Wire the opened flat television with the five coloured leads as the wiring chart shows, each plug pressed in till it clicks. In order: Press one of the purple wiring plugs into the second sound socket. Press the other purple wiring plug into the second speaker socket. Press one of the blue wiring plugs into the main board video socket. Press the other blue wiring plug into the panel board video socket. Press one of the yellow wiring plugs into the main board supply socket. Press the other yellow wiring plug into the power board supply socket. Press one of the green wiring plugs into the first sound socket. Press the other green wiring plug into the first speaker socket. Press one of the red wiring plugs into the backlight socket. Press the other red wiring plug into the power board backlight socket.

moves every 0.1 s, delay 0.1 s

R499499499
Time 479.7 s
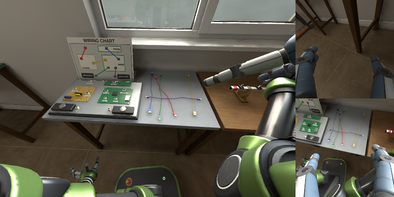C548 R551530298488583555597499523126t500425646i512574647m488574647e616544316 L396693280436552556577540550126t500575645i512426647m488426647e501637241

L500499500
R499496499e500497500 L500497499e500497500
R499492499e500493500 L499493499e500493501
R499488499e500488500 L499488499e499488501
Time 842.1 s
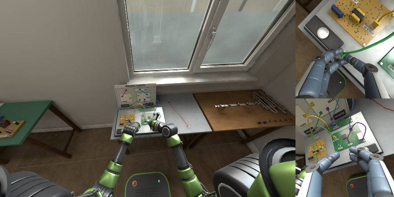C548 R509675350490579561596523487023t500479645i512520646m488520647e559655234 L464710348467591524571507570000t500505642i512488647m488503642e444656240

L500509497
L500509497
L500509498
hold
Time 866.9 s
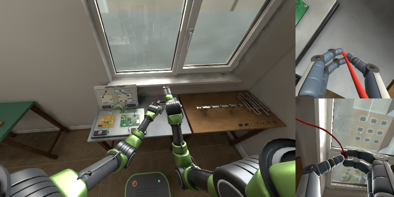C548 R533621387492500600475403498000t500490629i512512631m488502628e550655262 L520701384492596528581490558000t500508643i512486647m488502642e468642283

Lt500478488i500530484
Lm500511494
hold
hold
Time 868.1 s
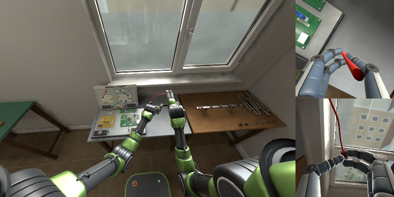C548 R540631386493500600479402498000t500490629i512512631m488502628e552656256 L512694381486594531587497549000t500508643i512487647m488504641e464645279

R519516495500504511500 L472486487502517517500
R515521494500505514500 L476474487501515515500
R511525493501507517500 L479463487500510513500
R509529493501509519500 L483457490500506511500t500479488i500532482
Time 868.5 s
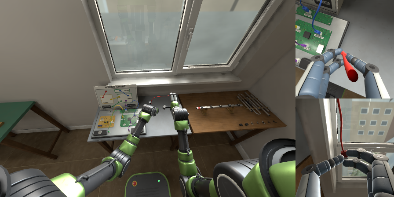C548 R546637384497500600491400500000t500490629i512512631m488502628e553656252 L503689377476590537594511533000t500508643i512487647m488504641e461648274

R509531493500511520500 L485457492501501509500
R509533494499513521500 L486461494501499509500
R509536495498513521500 L485464495501497509500
R506541496497512521500 L484467494500496511500
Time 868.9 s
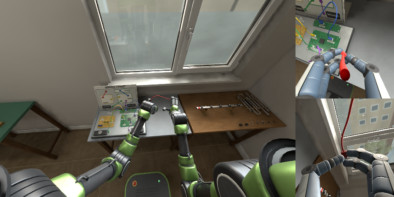C548 R550648383511501599515401499000t500490629i512512631m488502628e554656245 L498675375467586538592522531000t500508643i512487647m488504641e462648274

R503546497495511522500 L483470492499496513500
R497546498494507522500 L486472492499496514500
R491544498493504523500 L491473494499497514500
R487539498493501524500 L497473497500498513500t500479489i500532481
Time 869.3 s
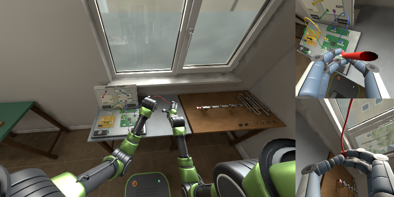C548 R550662382519510598538408502000t500490629i512512631m488502628e554656244 L493666373454581536587534535000t500508643i512487647m488504641e464646276

R485535498493500524500 L501472499500498511500
R484532497493499525500 L505472499501498509500
R483530497493499524500 L506470500501498508500
R483529496493499524500 L508470500502499507500
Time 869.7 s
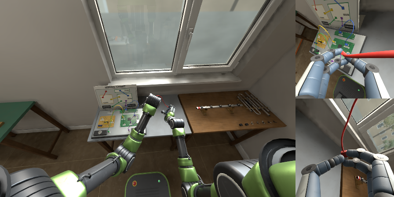C548 R545673382515522596561421509000t500490629i512512631m488502628e554656244 L494657373445575536582543537000t500508643i512487647m488504641e469643280

R483529495492499524500 L509469501502499507500
R483529494492500524500 L510469501503499506500
R484530494491500524500 L512469501503499505500
R483530494490500523500 L512471501503499505500
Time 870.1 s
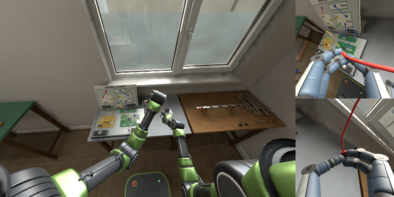C548 R540683380508533594579441515000t500490629i512512631m488502628e554656244 L497648374439570537579548538000t500508643i512487647m488504641e473640283

R482529495489499522500 L513472501503498505500
R480527496488498522500 L514475501502498506500
R479524497487498522500 L516476501502499506500
R477520499487497522500 L517479501501499506500
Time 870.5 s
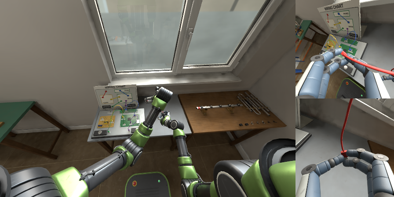C548 R534693379497545589590463522000t500490629i512512631m488502628e554656247 L501640374435566537575552541000t500509643i512487647m488504641e479636286

R476516500487496521500 L518480501501499505500t500479490i500532481
R476512500488494520500 L517482501500499505500
R477508500489494518500 L517484501500500504500
R480504500491494516500 L515486501500500504500t500474484i500527487
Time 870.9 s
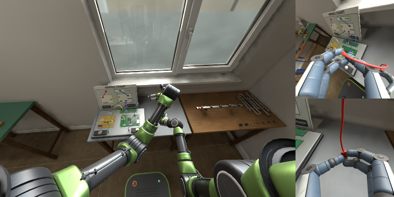C548 R527697379484554583595485529000t500490629i512512631m488502628e553656251 L506635375431562537572555542000t500509644i512488647m488504641e483632288

R484502500493495512500 L512489500
R489501500496497508500
R494500500498498504500 L503496499
R497499499
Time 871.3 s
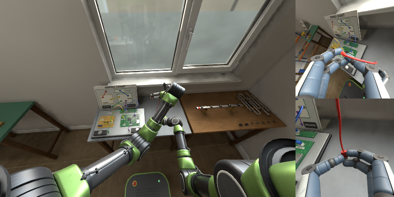C548 R522698379473557577594499534000t500490629i512512631m488502628e553656256 L510632375429560537571557542000t500507643i512486648m488504641e487629289

hold
hold
hold
Rt500505499i500493499m500502503
Rt500490511i500507510m500516514
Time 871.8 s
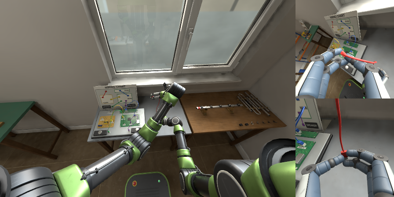C548 R522698379472557577594500534000t500490629i512512631m488502628e553656256 L510632376429560537571557542000t500507643i512486648m488504641e487629289

Rt500463519i500534518m500541522
Rt500443515i500551515m500555518
Rt500448505i500547506m500553505
Ri500529499m500534497
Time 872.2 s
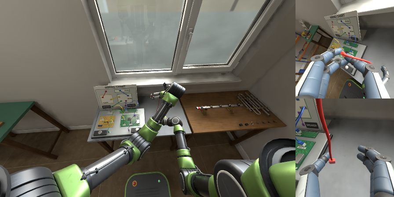C548 R522698379472557577594500534101t500439649i512557650m488557651e553656256 L510632376429560537571557542000t500507643i512486648m488504641e487629289

Rt500486497i500514498m500517496
Ri500509498m500507497
hold
hold
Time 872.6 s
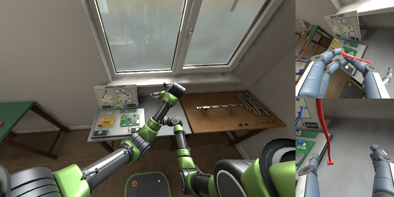C548 R522698379472557577594500534126t500425646i512573647m488573647e553656256 L510632376429560537571557542000t500507643i512486648m488504641e487629289

R498501494499502503500t500509500i500492500m500492500
R496503487499505506500t500512500i500488500m500488500
R494506478498508510500t500510499i500490499m500488500
R493507471497511514500t500509499i500491499m500489500
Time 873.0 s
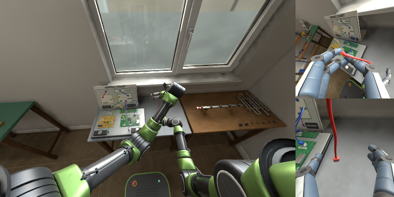C548 R522699377472557577595504532112t500434646i512563648m488563647e553656255 L510632375429560537571557542000t500507643i512486648m488504641e487629289

R494509467496512516500t500510499i500490499m500489499
R496509465495513516500t500511500i500489500m500489500
R498508467495513515500t500512500i500488500m500488500
R499508469495512513500t500512500i500488500m500488500 L499499499
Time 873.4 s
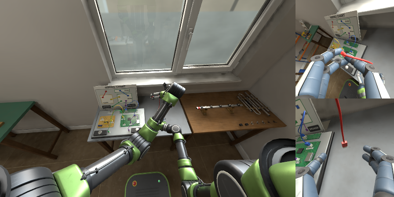C548 R520702367473556578596522517083t500448646i512550647m488549647e554656241 L510632376429560537571557542000t500507643i512486648m488504641e487629290

R500507473495511511500t500512500i500488500m500488500
R501506478496508509500t500512500i500488500m500488500
R501503486498506506500t500512500i500488500m500488500
R500501492499503503500t500512500i500488500m500488500
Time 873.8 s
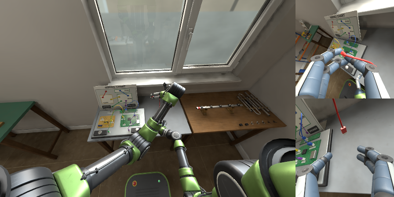C548 R521704360475557578594532507058t500462646i512537647m488536647e554656235 L510632376429560537571557542000t500507643i512486648m488504641e487629290

Rt500512500i500488500m500490500
Rt500508498i500494499m500494499
Rt500503500i500498500m500497500
Rt500507498i500495499m500495499
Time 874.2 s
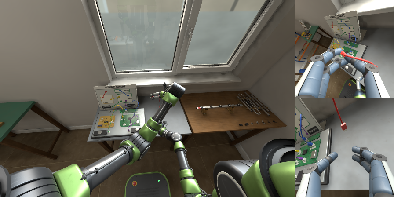C548 R521704359475557578594534505033t500474645i512525646m488525646e554655233 L510632376429560537571557542000t500507643i512486648m488504641e487629290

Rt500516495i500487497m500488497
Rt500503500i500497500m500497500
Rt500494502i500503501m500503501
Rt500491503
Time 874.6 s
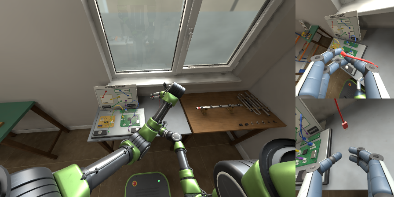C548 R521704359475557578594534505019t500483643i512519645m488518645e554655233 L510632376429560537571557542000t500507643i512486648m488504641e487629290

hold
hold
hold
hold
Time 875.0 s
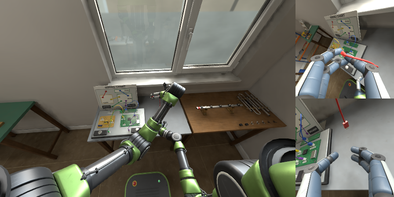C548 R521704359475557578594534505030t500476645i512523646m488523646e554655233 L510632376429560537571557542000t500507643i512486648m488504641e487629290

hold
hold
hold
hold
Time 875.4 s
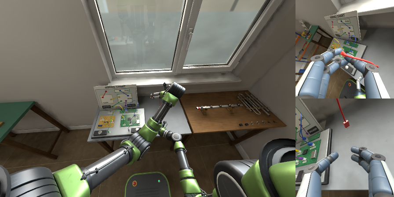C548 R521704359475557578594534505030t500476645i512523646m488523646e554655233 L510632376429560537571557542000t500507643i512486648m488504641e487629290

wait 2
R499499500
R499499503497499500500
R498498507493497501500
R499497512487496500500
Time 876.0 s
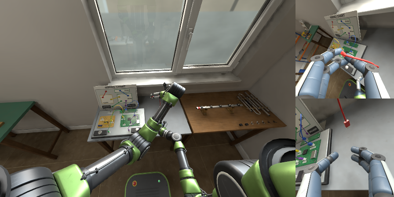C548 R521704359475558578594534505030t500476645i512523646m488523646e554655233 L510632376429560537571557542000t500507643i512486648m488504641e487629290

R500496516483496499500
R503492520480497497500
R506488523479497496500
R509481528479499493500
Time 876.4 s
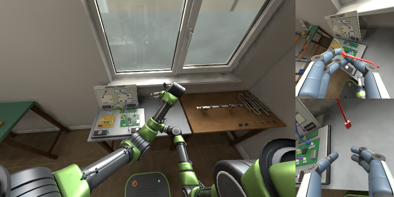C548 R521704363472569567594534504030t500476645i512523646m488523646e553656241 L510632376429560537571557542000t500507643i512486648m488504641e487629290

R511475531480499492500
R511476532480500490500
R509482529480500490500
R504492522482500491500
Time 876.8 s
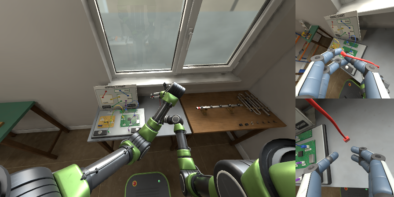C548 R524698372477583550596527498030t500476645i512523646m488523646e553656257 L510632376429560537571557542000t500507643i512486648m488504641e487629290

R500499516484500492500
R497503509488499494500
R496504506491499496500
R497503503494499497500
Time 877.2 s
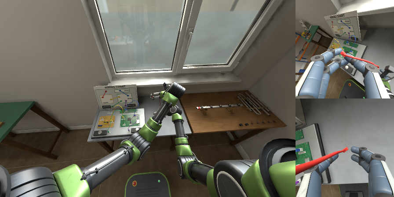C548 R525697378485593534598518494030t500476645i512523646m488523646e553653271 L510632375429560537571557542000t500507643i512486648m488504641e487629289

hold
hold
hold
hold
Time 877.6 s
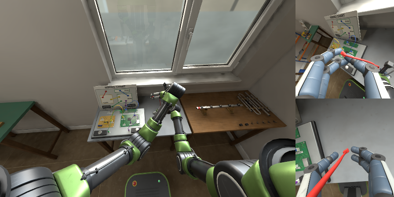C548 R524698379487595529599515494030t500476645i512523646m488523646e552652275 L510632375429560537571557542000t500507643i512486648m488504641e487629289

R500499500501497500500t500504500i500496500m500496500
R502500500501494499500
R502500501501494499500t500502500i500499500m500499500
Rt500507498i500495499m500495499
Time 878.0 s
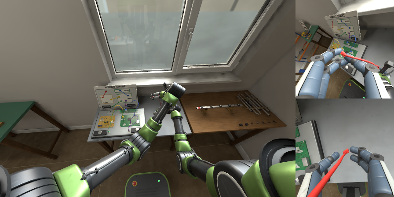C548 R525698379486595529599515498024t500479645i512520646m488520646e552652276 L510631375429560537571557542000t500507643i512486648m488504641e487629289

Rt500501500i500498500m500499500
Rt500506498i500495499m500495499
Rt500498501i500501501m500501501
Rt500498501i500501501m500501501
Rt500501502i500498501m500498501
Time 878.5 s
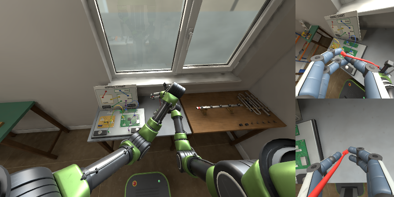C548 R525698379486595529599515500018t500482644i512518646m488518646e553652277 L510631375429560537571557542000t500507643i512486648m488504641e487629289

R500499498t500503501i500495500m500495500
R501499497500501500500t500505500i500494500m500494500
Rt500506500i500494500m500494500
Rt500506500i500495500m500495500
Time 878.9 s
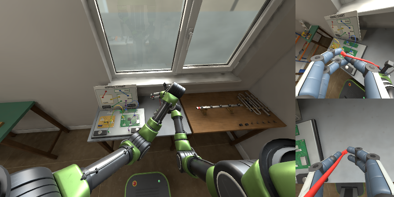C548 R525698379486595529599515500010t500486646i512513647m488512647e553652276 L510632375429560537571557542000t500507643i512486648m488504641e487629289

Rt500501500i500499500m500494500
Ri500499499m500494500
Rt500502499i500497499m500497500
Rt500515494i500488496m500492496
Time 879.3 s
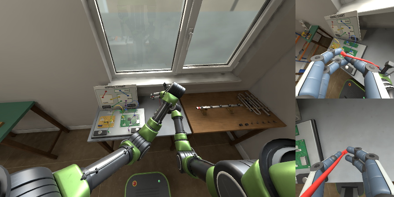C548 R525698379486595529599515499006t500486646i512513647m488507647e553652276 L510632375429560537571557542000t500507643i512486648m488504641e487629289

Rt500526487i500480491m500485491
Rt500531480i500472485m500480487
Rt500527483i500470484m500485491
Rt500524485i500467483
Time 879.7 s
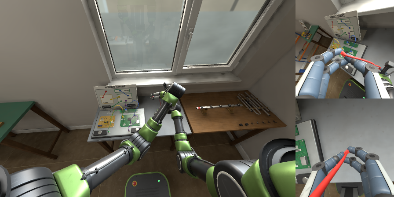C548 R525698379486595529599515499000t500494643i512515648m488498642e553652276 L510632375429560537571557542000t500507643i512486648m488504641e487629289

Rt500523486
Ri500467482
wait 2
R496497497500501499500 L488503500500500498500
R492495494500502498500 L475508502499500495500
R486492491500504496500t500522487i500466482 L456514503498499491500
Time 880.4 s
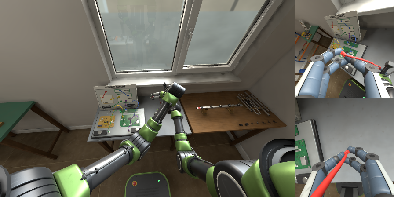C548 R525698379486595529599515499000t500494643i512515648m488498642e553652276 L509632375429560537571557542000t500507643i512486648m488504641e487629289

R481489489500505496500 L442518502498498488500
R477485488501506495500 L432519499498498486500
R475483486501506496500 L428519496498498485500
R475481486502507496500 L427517491499498485500
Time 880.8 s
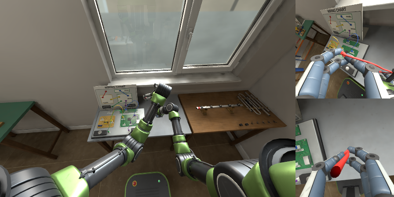C548 R521696376492595529599511494000t500494643i512515648m488498642e551653273 L494637376436568535576550542000t500507643i512486648m488504641e476635288

R474479485502508497500 L427515485500498485500
R473478484503508497500 L428513479501499485500
R471477483503508497500t500522488i500466481 L430511473502499485500
R469477481503509497500 L432512468502500485500
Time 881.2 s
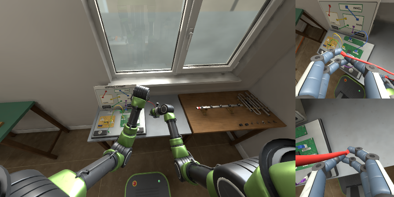C548 R512689371499595532599506486000t500494643i512515648m488498642e549654268 L470643372449579534583535543000t500507643i512486648m488504641e458646280

R466478478502510497500 L436514463501500486500
R464482474501511496500 L442522460499501488500
R461487471499512495500 L450530459497501489500
R456489470499514494500 L458541461495502490500
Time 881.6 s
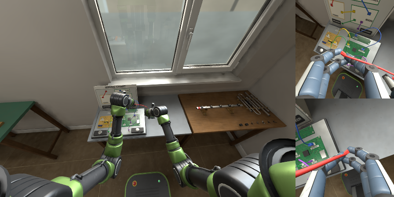C548 R502683365506594534597503475000t500493643i512515648m488497642e547655264 L451648362462586535588522543000t500507642i512486648m488504641e447652267

R450487472500515493500 L466548465495501490500
R446481477501516493500 L474549475497500491500
R446476484503515494500 L481545486499499492500
R453476489503513495500t500522488i500465480 L488537497501499494500
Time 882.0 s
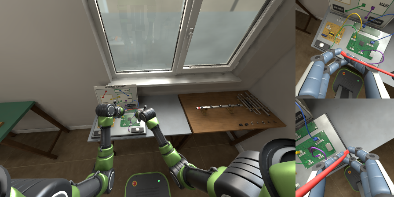C548 R488678357518593531592496460000t500493643i512515648m488497642e540653267 L440663352472591531590514541000t500507642i512486648m488504641e443655253

R462479493503511496500 L493528503502499496500
R476486496502507497500 L497517504
L500508503502499499500
hold
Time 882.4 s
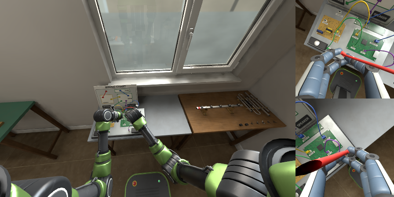C548 R477673355526591531587493451000t500493644i512515648m488497642e533651270 L438671352476592532590509542000t500507642i512486648m488504641e443656249

hold
hold
R500499499
hold
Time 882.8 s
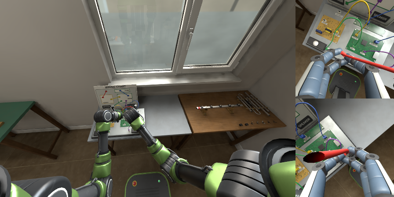C548 R476672355526591532586493450000t500493644i512515648m488497642e532651270 L438672353476591533590509542000t500507642i512486648m488504641e443656249

hold
hold
L502499499
hold
hold
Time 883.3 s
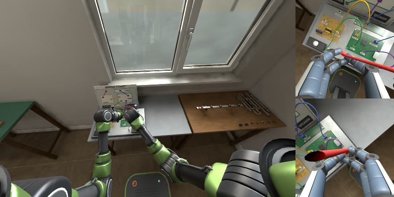C548 R475672355526591532586493450000t500493644i512515648m488497642e532651270 L438672353476591533590509542000t500507642i512486648m488504641e443656249

Rt500521489i500465479
hold
hold
hold
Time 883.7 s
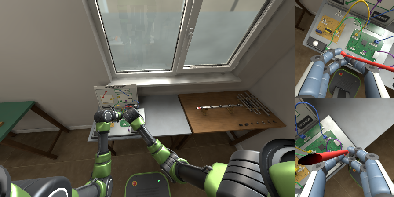C548 R475672355526591532586493450000t500493644i512514647m488497641e532651270 L438672353476591533590509542000t500507642i512486648m488504641e443656249

B501504500
B502512500
B503524500
B505535501
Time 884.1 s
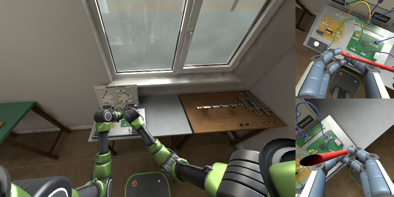C548 R474672355526591532586493450000t500492644i512514647m488497641e530651270 L437672353475591533590509542000t500507642i512486648m488504641e441656249

B507545501
B508553501
B508560500
B509564501
